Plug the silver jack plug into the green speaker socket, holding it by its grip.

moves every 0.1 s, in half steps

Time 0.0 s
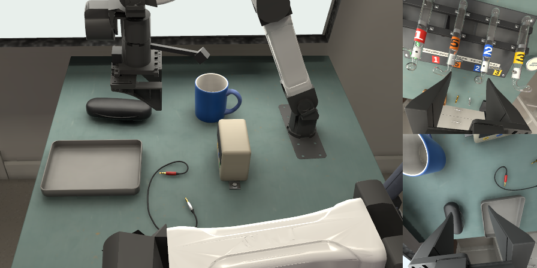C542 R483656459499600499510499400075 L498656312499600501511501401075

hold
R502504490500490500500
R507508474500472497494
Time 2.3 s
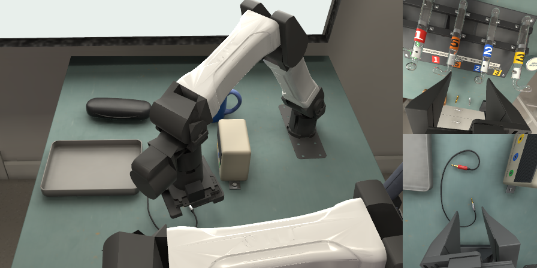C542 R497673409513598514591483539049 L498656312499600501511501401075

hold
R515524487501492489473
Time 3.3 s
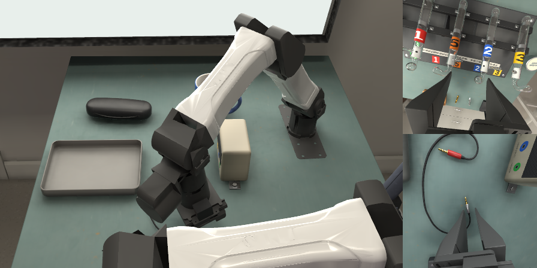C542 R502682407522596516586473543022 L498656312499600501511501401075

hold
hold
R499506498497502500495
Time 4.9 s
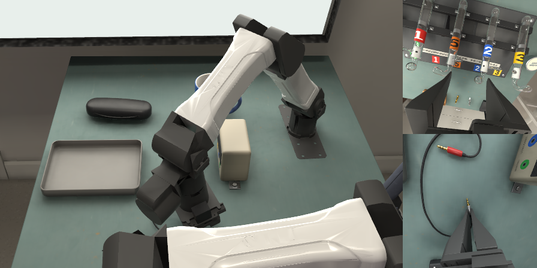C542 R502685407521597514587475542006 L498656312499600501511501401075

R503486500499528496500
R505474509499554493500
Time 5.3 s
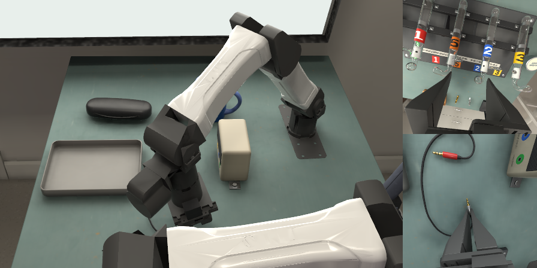C542 R500683408524597509593475527006 L498656312499600501511501401075

R516476538504600486500
R516480538504606486500
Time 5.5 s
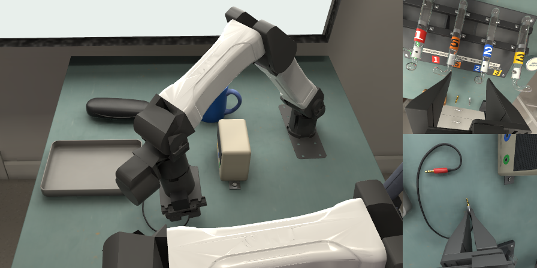C542 R501681411528596504596472506006 L499656312499600501511501401075

R516486536503608485500
R512488534503608487500
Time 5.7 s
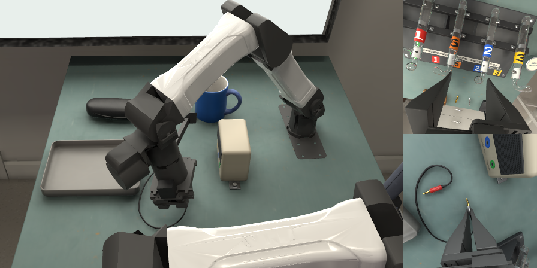C542 R501680415531595498593469482006 L499656312499600501511501401075

R509492529501608489500
R503492526500608490500
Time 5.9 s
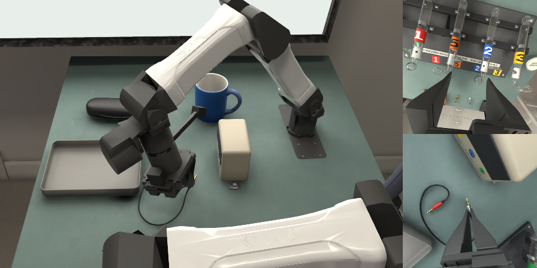C542 R502679419533594492585467460006 L498656312499600501511501401075

R500494526499608493500
R498494525499608493500
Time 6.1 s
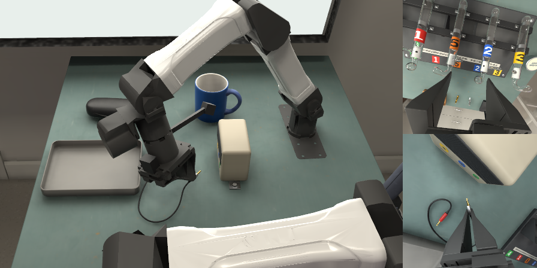C542 R503679423532593484571465439006 L499656312499600501511501401075

R496494524499606493500
R492496522499602493500
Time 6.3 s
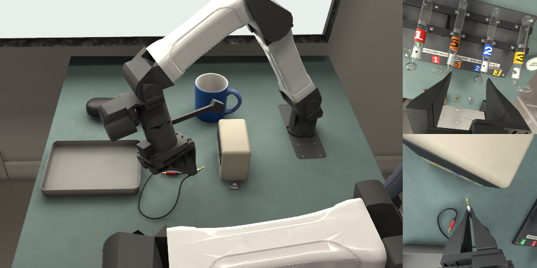C542 R503679426529593477554464423006 L499656312499600501511501401075

R491496518498594494500
R489496512499580496500
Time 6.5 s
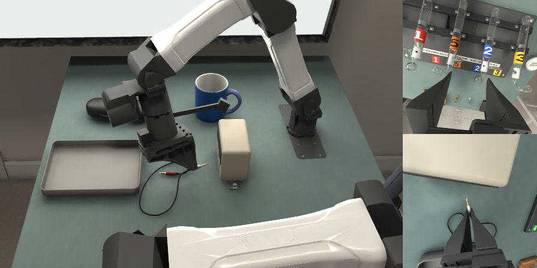C542 R503678429525592472534464413006 L499656312499600501511501401075

R487496506497564497500
R487496500499546498500
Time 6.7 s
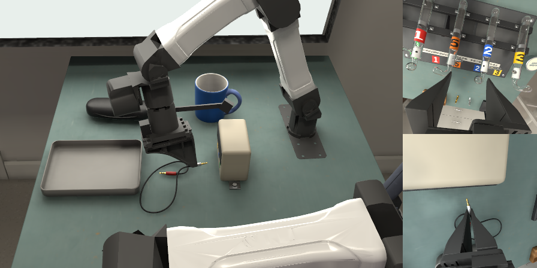C542 R503678431521592468518464408006 L498656312499600501511501401075

R489496496497532500500
R492496494497520500500
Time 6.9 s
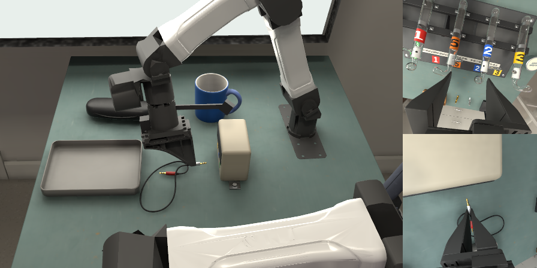C542 R502678431519592466509464407006 L498656312499600501511501401075

hold
hold
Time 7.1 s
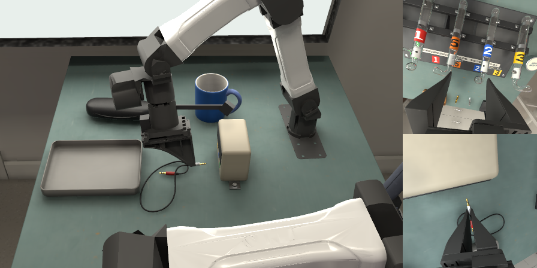C542 R502678431518592466506464407006 L498656312499600501511501401075

hold
hold
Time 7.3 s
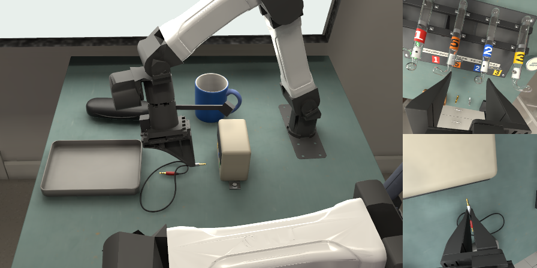C542 R502678431517592465506464407006 L498656312499600501511501401075

hold
hold
R515496496
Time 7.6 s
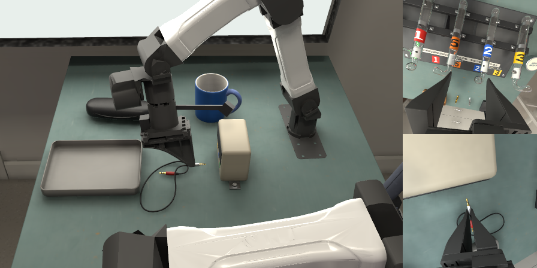C542 R502678431517592465506464407006 L498656312499600501511501401075

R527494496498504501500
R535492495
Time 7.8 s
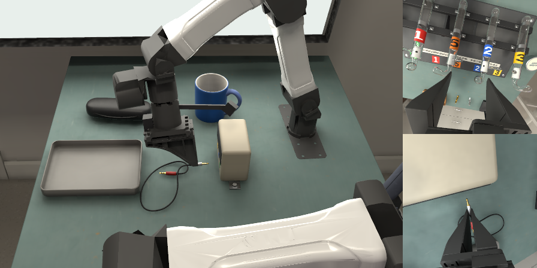C542 R505678431517592465505464407006 L498656312499600501511501401075

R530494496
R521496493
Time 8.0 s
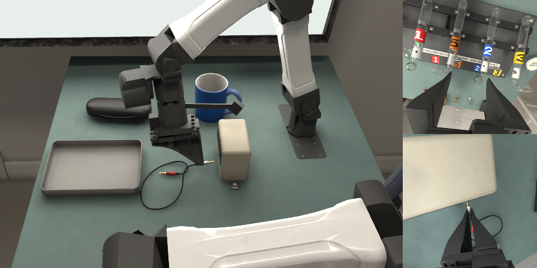C542 R507677431517592465505464407006 L498656312499600501511501401075

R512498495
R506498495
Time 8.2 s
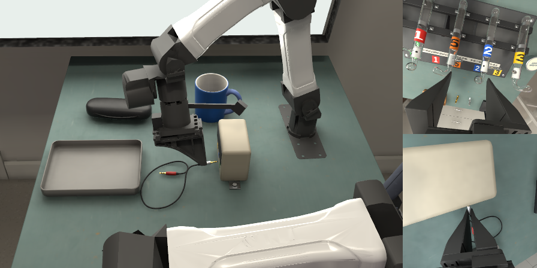C542 R508677431517592465505464407006 L498656312499600501511501401075

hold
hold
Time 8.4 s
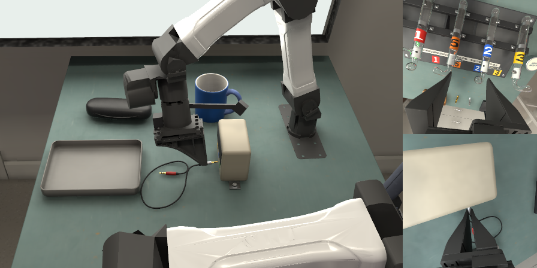C542 R509678431517592465505464407006 L498656312499600501511501401075

hold
R499498496
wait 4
R502500493
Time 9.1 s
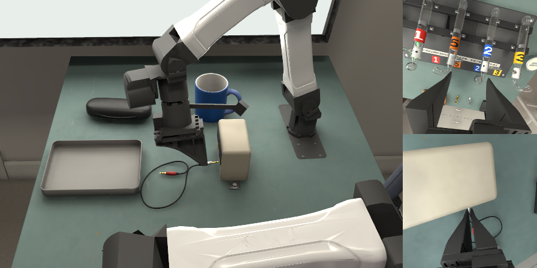C542 R509678431517592465505464407006 L499656312499600501511501401075

R502502490497502503500
R505502491
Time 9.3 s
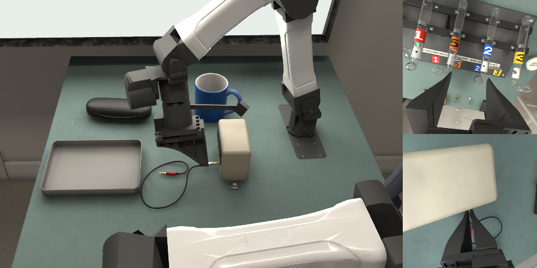C542 R509678431517592465505464407006 L498656312499600501511501401075

R506500492
R517496496499502496500
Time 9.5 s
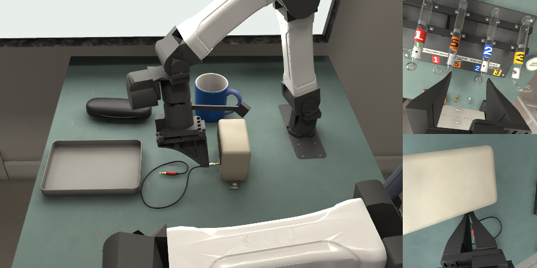C542 R510678430516592465505464407006 L498656312499600501511501401075

R530492499500502490500
R531490500500502487500
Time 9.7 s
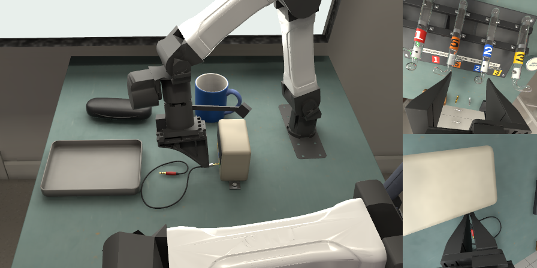C542 R510678430515592465506464407006 L498656312499600501511501401075

R531490500
hold
hold
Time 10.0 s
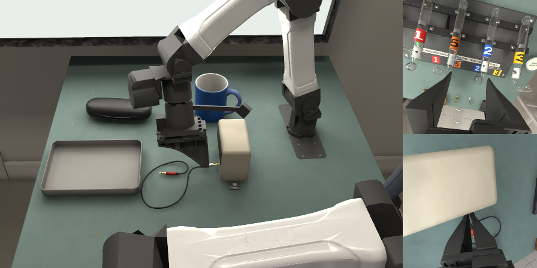C542 R510678430515592465506464407006 L498656312499600501511501401075

hold
R520490502501502489500
R513490500501502492500
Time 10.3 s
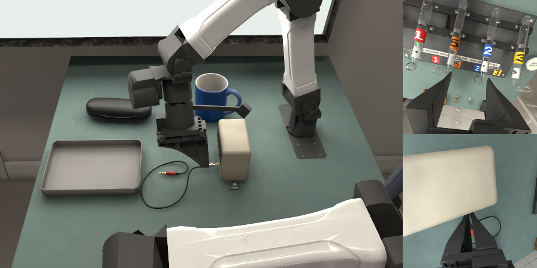C542 R510678430515592465506464407006 L498656312499600501511501401075

R520488502501502489500
R528488503501502486500
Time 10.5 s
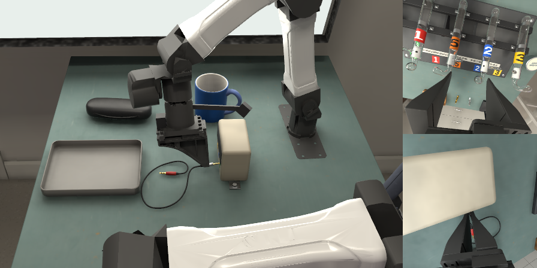C542 R510678430515592465506464407006 L498656312499600501511501401075

R530488501
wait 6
R520496502501502489500
R513500503501502492500
R518500503501502489500
R528496506501502486500
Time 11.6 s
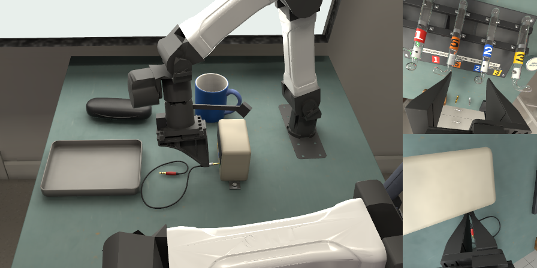C542 R510678430515592465505464407006 L499656312499600501511501401075

R529496504
hold
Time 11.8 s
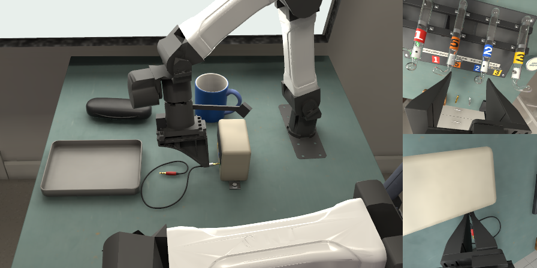C542 R510678430515592465505464407006 L498656312499600501511501401075

hold
hold
hold
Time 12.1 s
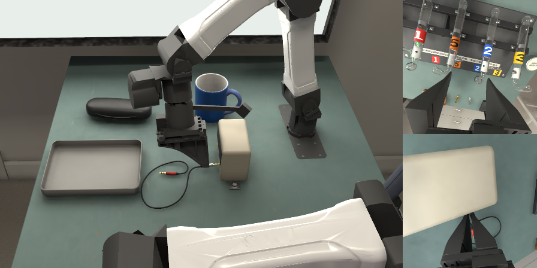C542 R510678430515592465506464407006 L498656312499600501511501401075

hold
hold
R524492501500502487500
R520492499500502490500
hold
R524490498500502487500
R528490500501502486500
R534488500502502483500
R535488502
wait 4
R533488502
R531488500500502484500
R528488500
hold
R528486500
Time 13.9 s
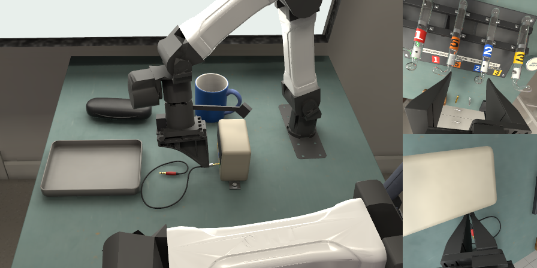C542 R510678430515592465506464407006 L499656312499600501511501401075

hold
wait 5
R509492498501502492500
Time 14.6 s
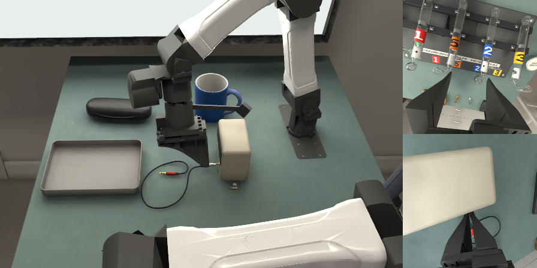C542 R510678430515592465505464407006 L499656312499600501511501401075

R491496495502502499500
R486498496507504505500
